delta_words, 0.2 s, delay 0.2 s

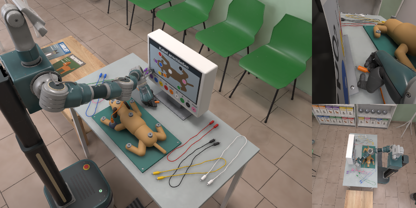R 6 1213 1113, 47 88 5, 11 -1 -99, 12, tips 18 28 106, 18 67 107, 7 43 74, -10 40 66, -22 39 60. Base. Camera 1209, 0 74 67, 100 0 0

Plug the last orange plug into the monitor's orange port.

R down 2 tipaway 0 close 4t499504501i500496501m500500500r500500500l500500500 B500500500
